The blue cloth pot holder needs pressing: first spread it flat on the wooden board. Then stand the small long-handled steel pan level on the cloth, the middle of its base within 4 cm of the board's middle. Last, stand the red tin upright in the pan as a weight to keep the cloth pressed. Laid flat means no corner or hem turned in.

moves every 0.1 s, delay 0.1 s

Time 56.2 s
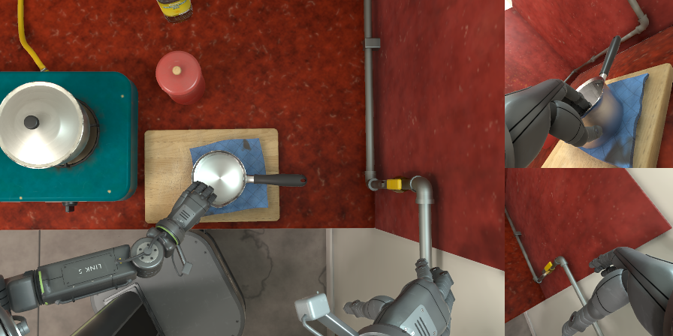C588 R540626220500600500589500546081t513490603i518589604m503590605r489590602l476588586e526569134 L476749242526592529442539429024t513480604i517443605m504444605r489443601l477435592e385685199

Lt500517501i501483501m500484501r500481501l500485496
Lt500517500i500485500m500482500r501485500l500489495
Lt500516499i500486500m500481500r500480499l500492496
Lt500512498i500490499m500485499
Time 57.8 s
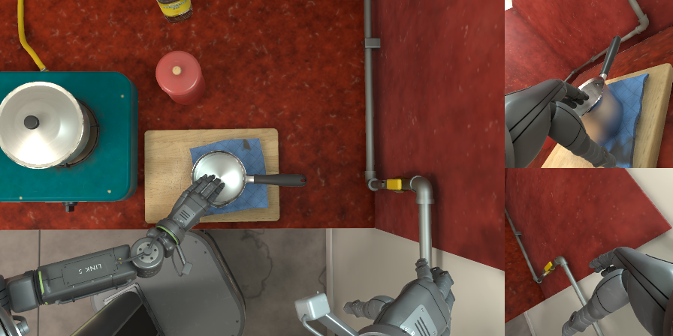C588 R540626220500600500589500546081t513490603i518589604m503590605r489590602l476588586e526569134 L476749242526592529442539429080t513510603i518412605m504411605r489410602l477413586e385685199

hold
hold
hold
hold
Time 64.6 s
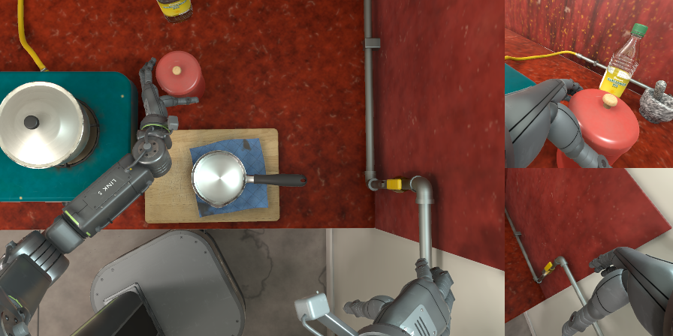C588 R540626221500600500589500546081t513490603i518589604m503590605r489590602l476588586e526569134 L459740310557553563574500433080t513524595i518397596m504397597r489397594l476401577e404692215

Li500505504m500506504r500505503
Lt500497502i500505503m500505503r500505503l500505504
Li500505503m500504503r500505503
Lt500498501i500506504m500505503r500504503l500507505
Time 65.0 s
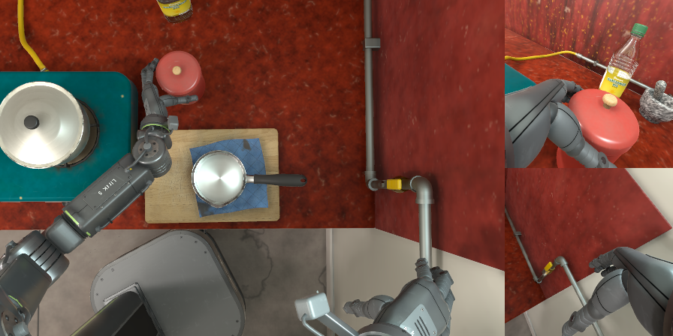C588 R540626221500600500589500546081t513490603i518589604m503590605r489590602l476588586e526569134 L459740310557553563574500433080t513519599i517404600m504404602r489403598l476408583e404692215

Lt500497502m500505503r500504503l500507504
Lt500497502i500501500m500505503r500504503
Lt500496502i500501500m500505502r500505502
L501500499t500496502i500500499m500505501r500506501l500499500
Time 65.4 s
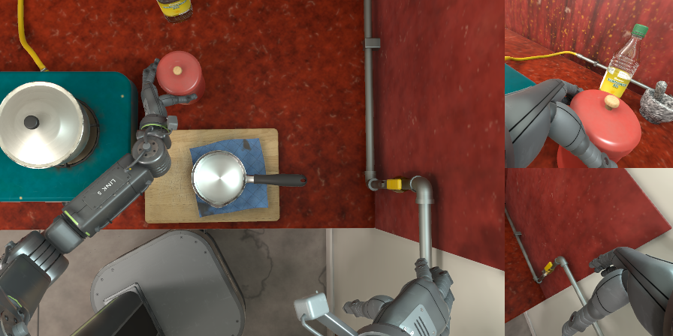C588 R539626220500600500589500546081t513490603i518589604m503590605r489590602l476588586e526569134 L459740310557553563574500433080t513517600i518404601m504409605r490407601l476415587e404692215

Lt500498500i500501499m500505500r500506501
Lt500499500m500504499r500506500
Lt500496501i500504501m499500500l501502501
Lt500483505i500513505m500502501l501504502
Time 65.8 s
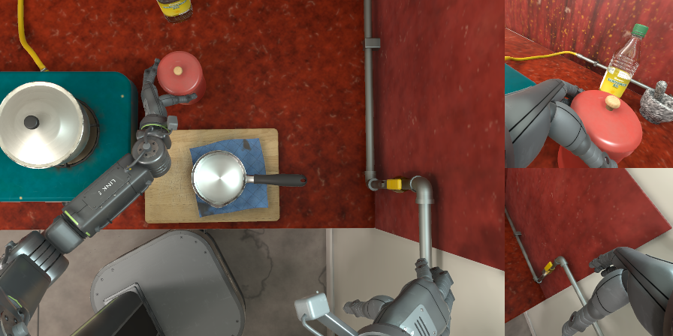C588 R540626221500600500589500546081t513490603i518589604m503590605r489590602l476588586e526569134 L459740310557553563574500433080t513516600i518405602m503414605r490416602l476414587e404692215

Lt500471505i499519506m500506501
Lt501463504i499522506m500509501
Lm500509500
hold
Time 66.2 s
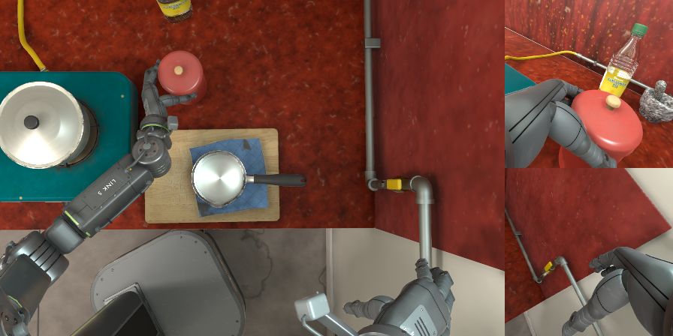C588 R540626220500600500589500546081t513490603i518589604m503590605r489590602l476588586e526569134 L459740310557553562574500433080t513512602i518407603m503414606r490416602l477417588e404692215

Lm500510500
hold
hold
hold
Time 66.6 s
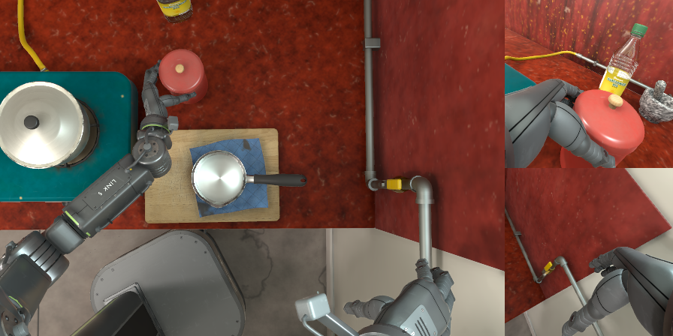C588 R540626220500600500589500546081t513490603i518589604m503590605r489590602l476588586e526569134 L459740310557553563574500433080t513509603i517409604m503415605r490416602l477417588e404692215

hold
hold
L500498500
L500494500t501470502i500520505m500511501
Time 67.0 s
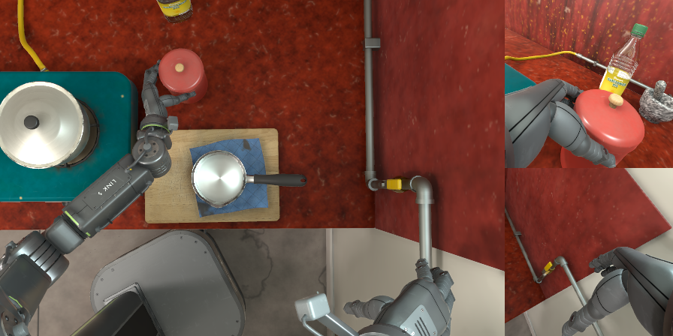C588 R540626220500600500589500546081t513490603i518589604m503590605r489590602l476588586e526569134 L459740310557553563574500433080t513509603i517409603m503414605r490416602l477417588e404692215

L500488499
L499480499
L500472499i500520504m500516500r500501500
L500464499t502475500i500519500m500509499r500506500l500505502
